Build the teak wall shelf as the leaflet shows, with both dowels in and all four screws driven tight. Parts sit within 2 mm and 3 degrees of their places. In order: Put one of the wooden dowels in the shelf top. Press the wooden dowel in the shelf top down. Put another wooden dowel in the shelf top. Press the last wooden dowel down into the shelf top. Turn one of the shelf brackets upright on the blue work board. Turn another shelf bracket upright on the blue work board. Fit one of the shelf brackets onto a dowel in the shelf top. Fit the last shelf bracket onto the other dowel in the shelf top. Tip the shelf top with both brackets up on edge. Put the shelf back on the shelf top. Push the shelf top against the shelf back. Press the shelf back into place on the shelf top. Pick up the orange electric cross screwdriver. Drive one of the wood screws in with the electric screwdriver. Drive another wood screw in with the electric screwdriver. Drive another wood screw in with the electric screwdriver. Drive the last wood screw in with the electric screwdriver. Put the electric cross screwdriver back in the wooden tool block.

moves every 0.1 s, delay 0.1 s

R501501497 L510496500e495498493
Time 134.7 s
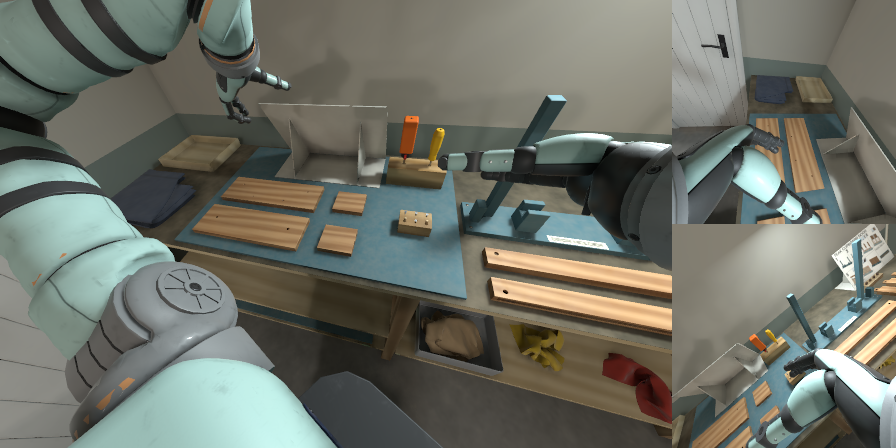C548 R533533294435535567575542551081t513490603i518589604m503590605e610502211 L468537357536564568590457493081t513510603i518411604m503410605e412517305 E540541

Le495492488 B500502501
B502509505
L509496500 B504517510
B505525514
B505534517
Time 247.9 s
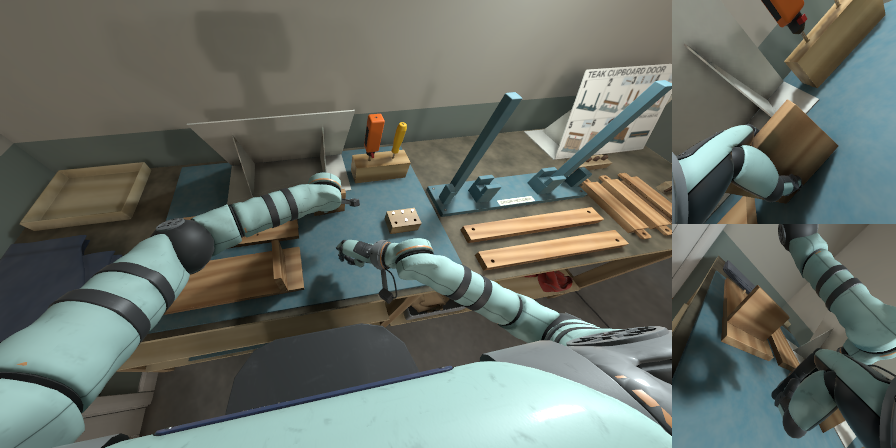C556 R509636312472595517418468548000t518537568i514540605m505537562e606610260 L496641359500600500518500402011t513473604i517449605m503450605e441583292 E490552

hold
L499498499
hold
hold
hold
R508497497501494503500 L500487499
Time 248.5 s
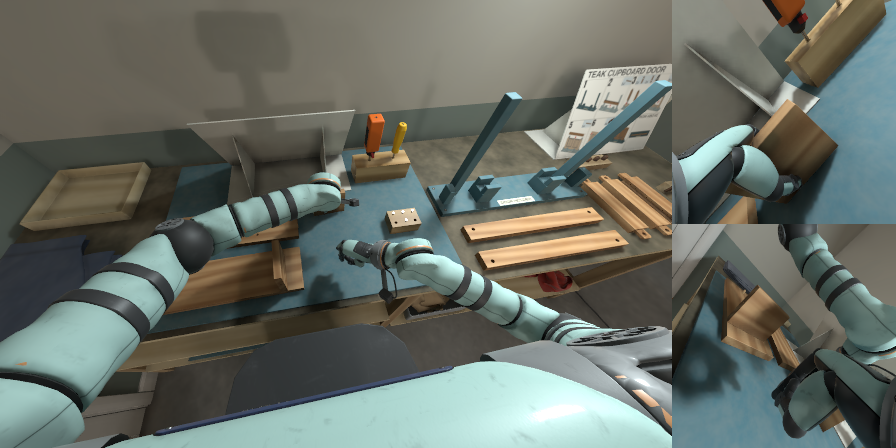C556 R510636312472595517418468548000t518537568i514540605m505537562e606610260 L496641359500600500518500402011t513473604i517449605m503450605e441583292 E490552

R516495495502488506500 L500476499
R519494494502487507500 L501472499e495488506
R518494495502487507500 L500471498e495487506
R515494495501489507500 L496470494500503500500e488489504
R511494493501489507500e516453530 L492468491500506500500
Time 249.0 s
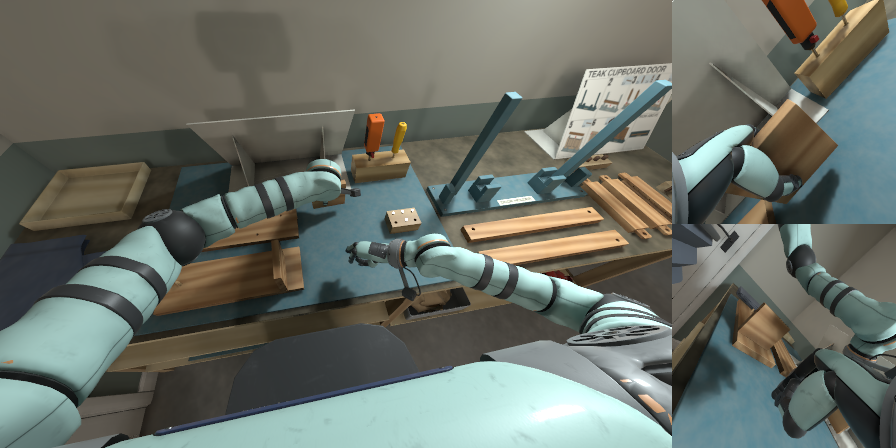C556 R516634310461591513414458531000t518537568i514540605m505537562e619594267 L496630359500600500518500402011t513473604i517449605m503450605e438579294 E490552

R512496496501491505500e510455530 L490467489500508500500
R516497500501492503500e507486500 L485464486499511500500
R517494499502490505500e504518472 L481461482499515500500
R511493496502492506500e501520475 L479469478500517500500
R504496497501497503500e499509491 L477480476500518500500t501476490
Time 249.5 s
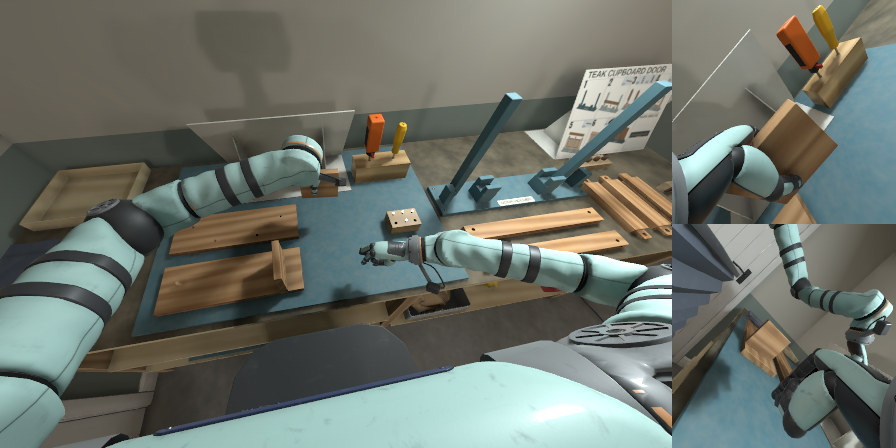C556 R524632308450586507415450514000t518537568i514540605m505537562e625582269 L489612352500600500500500400011t513473604i517449605m503450605e422572293 E490552

Re498503500 L476490477499518500500
L477496478499518500500
L477498477499519500500
L477499477499519500500
L477499477499518500500
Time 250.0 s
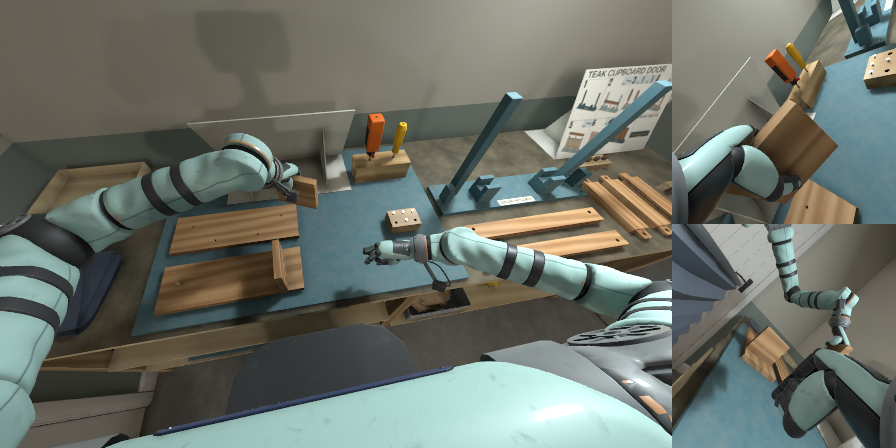C556 R525631308448585506416447511000t518537568i514540605m505537562e625584266 L476607340500600501466501406011t513473604i517449605m503450605e402571284 E490552

L477499477499518500500
R500499499 L477499477499519500500
L478499477499519500500
L478499477500518500500
L478499477500518500500
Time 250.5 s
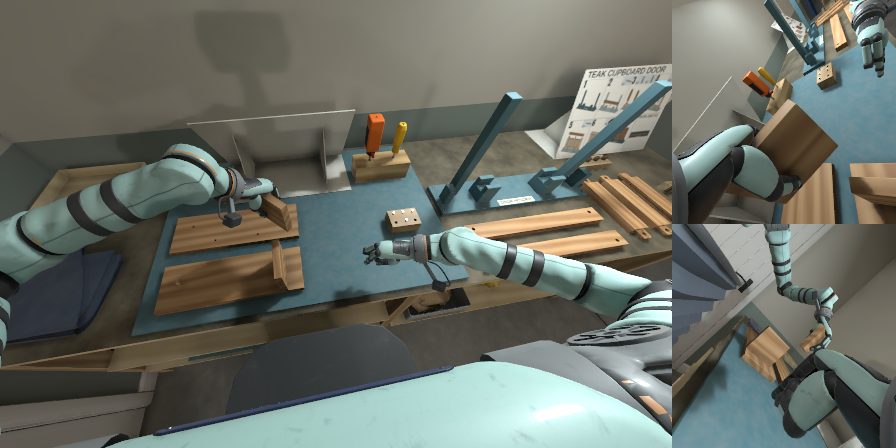C556 R525631308448585506416447511000t518537568i514540605m505537562e625584267 L464607328500600500435500424011t513473604i517449605m503450605e387569271 E490552

L477499477499519500500
L477499477499519500500
L477503478499518500500
L478509478499518500500
L478519478500518500500
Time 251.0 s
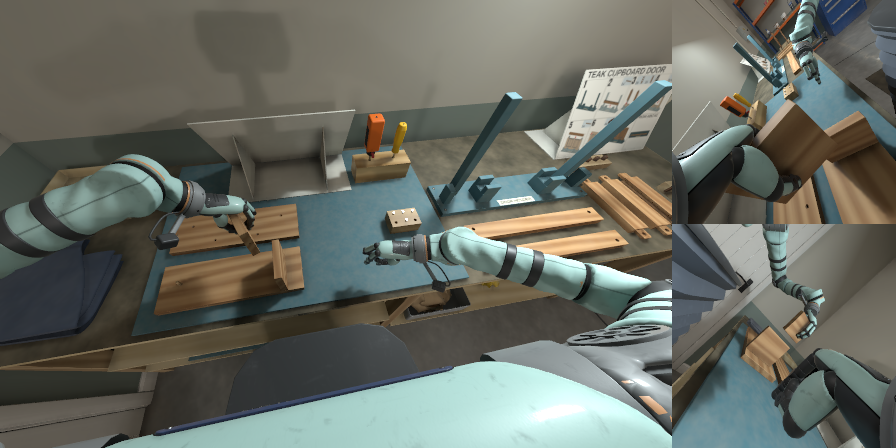C556 R525631308448585506416447511000t518537568i514540605m505537562e625584267 L450608315500600500411500454011t513473604i517449605m503450605e376564254 E490552

L479530478500518500500
L481538480499516500500
L485541484499513501500
L492527490500507501500
L497509496
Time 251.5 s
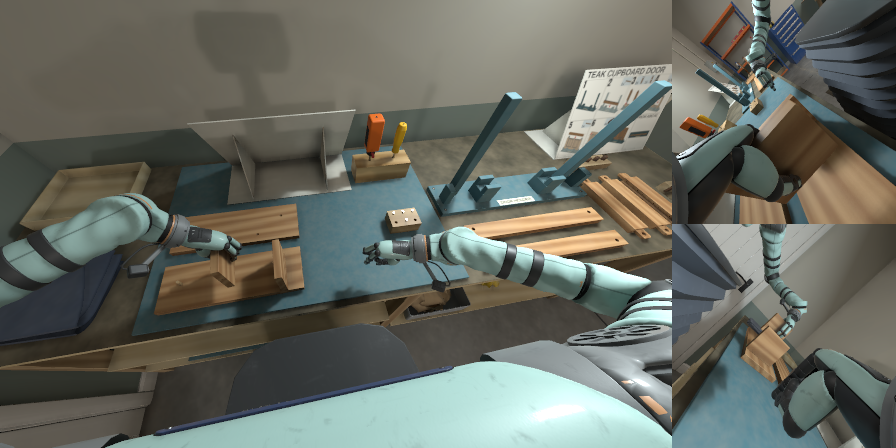C556 R525631308448585506416447511000t518537568i514540605m505537562e626584267 L440625306501600500402501480011t513473604i517449605m503450605e374571245 E490552

L500500498500501500500
hold
hold
hold
B500508500
